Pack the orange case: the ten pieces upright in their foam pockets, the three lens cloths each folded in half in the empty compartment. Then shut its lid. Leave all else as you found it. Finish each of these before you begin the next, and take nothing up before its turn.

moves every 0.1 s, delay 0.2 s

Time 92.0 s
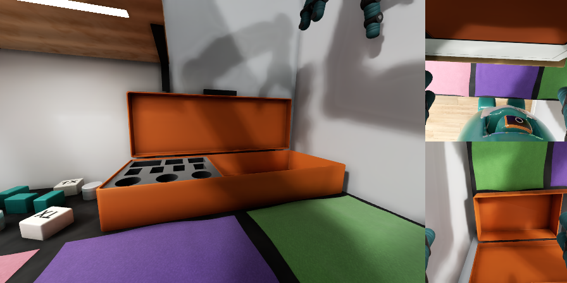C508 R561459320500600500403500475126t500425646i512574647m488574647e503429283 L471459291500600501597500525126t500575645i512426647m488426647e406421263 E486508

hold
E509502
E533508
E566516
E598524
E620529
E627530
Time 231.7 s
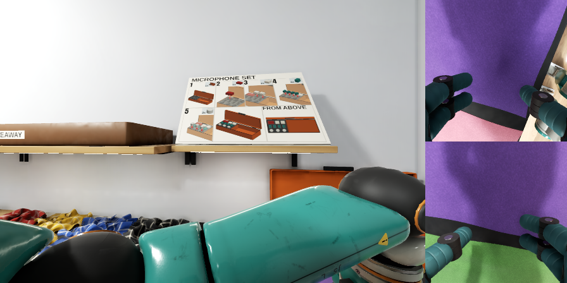C500 R601578302499600507489493599050t500466645i512532646m488532646e609537225 L552578296504600507511507401049t500534645i512467647m488467647e479533276 E515500

B504506494
B504506493
B504506493
B505507493
B505508492
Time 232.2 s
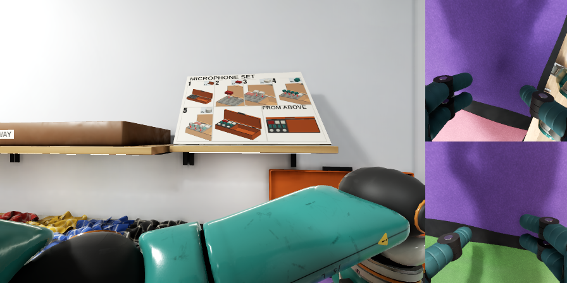C500 R601578302499600507489493599050t500466645i512532646m488532646e609537225 L552578296504600507511507401049t500534645i512467647m488467647e479533276 E515500

B505508492
R500500500 B506508491
B506508491
B506508491
B506509491
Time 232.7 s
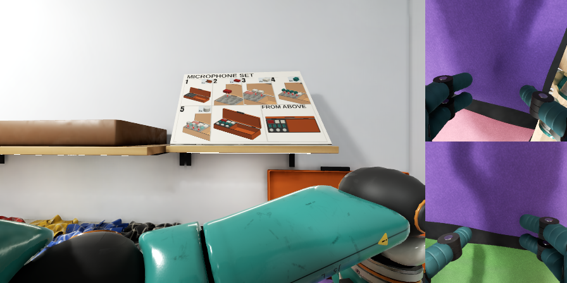C500 R601578302499600507489493599050t500466645i512532646m488532646e609537225 L552578296504600508511507401049t500534645i512467647m488467647e479533276 E515500

B506509491
B506509491
B506509491
B506508491
B505508491
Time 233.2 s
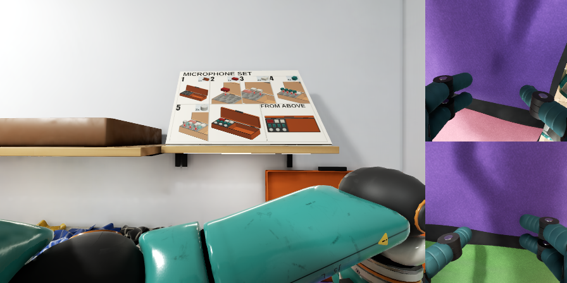C500 R601578302499600507489493599050t500466645i512532646m488532646e609537225 L552578296504600508511507401049t500534645i512467647m488467647e479533276 E515500

B505508492
B505508492
B505507492
B505507493
B505506493
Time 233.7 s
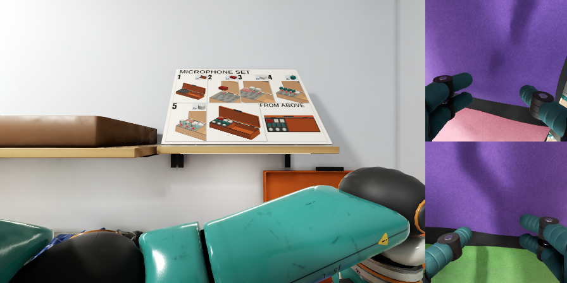C500 R601578302499600507489493599050t500466645i512532646m488532646e609537225 L552578296504600508511507401049t500534645i512467647m488467647e479533276 E515500

B504505494
B503505495
B503505495
B503504496
B502503497
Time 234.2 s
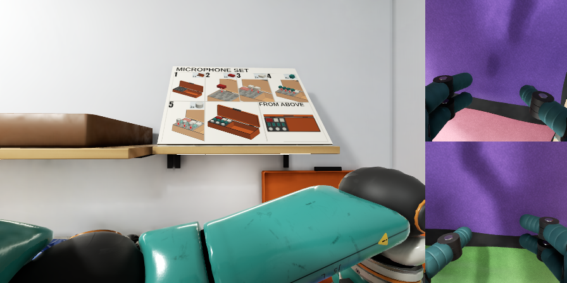C500 R601578302499600507489493599050t500466645i512532646m488532646e609537225 L552578296504600507511507401049t500534645i512467647m488467647e479533276 E515500

B501502498
B501502498
hold
hold
hold
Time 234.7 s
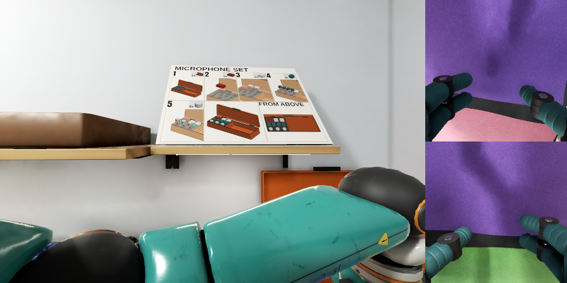C500 R601578302499600507489493599050t500466645i512532646m488532646e609537225 L552578296504600508511507401049t500534645i512467647m488467647e479533276 E515500

hold
hold
hold
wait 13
E494508
E475531
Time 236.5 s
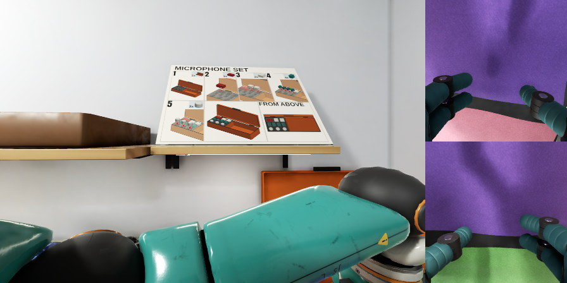C500 R601578302499600507489493599050t500466645i512532646m488532646e609537225 L552578296504600507511507401049t500534645i512467647m488467647e479533275 E515500

E450564
E425597
E409618
E405623
E414610
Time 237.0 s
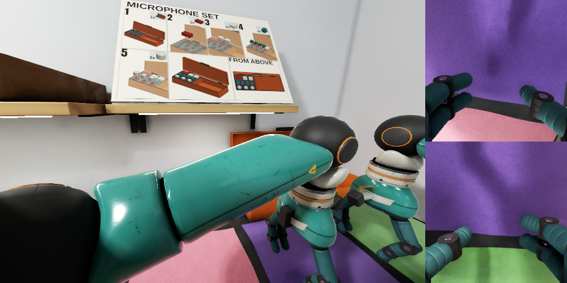C520 R577569324497600506462493592050t500466645i512532646m488532646e606528252 L532570305502600508538507408049t500534645i512467647m488467647e467525265 E499521

E436581
hold
hold
hold
hold
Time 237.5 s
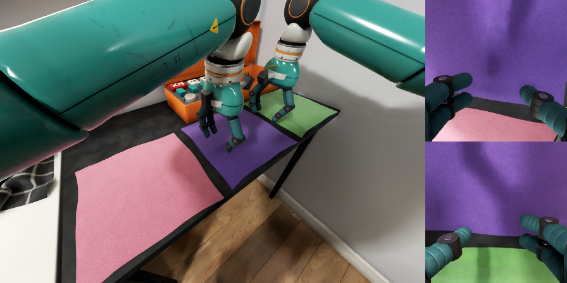C544 R542560344496600505435493576050t500466645i512532646m488532646e592519285 L505560312499600509566507425049t500534645i512467647m488467647e456515253 E480544

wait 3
E505502
E526508
E558516
E591525
E614531
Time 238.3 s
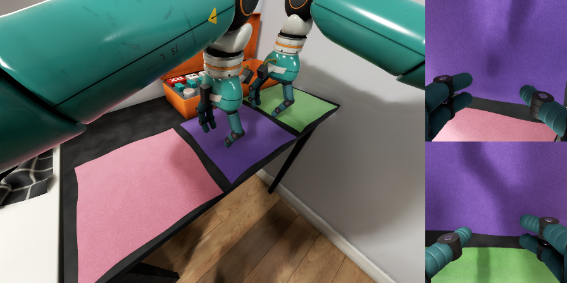C546 R548559342496600505439493579050t500466645i512532646m488532646e595518280 L509559312500600509561507421049t500534645i512467647m488467647e458514256 E483546

E623534
E613531
E588524
E553514
hold
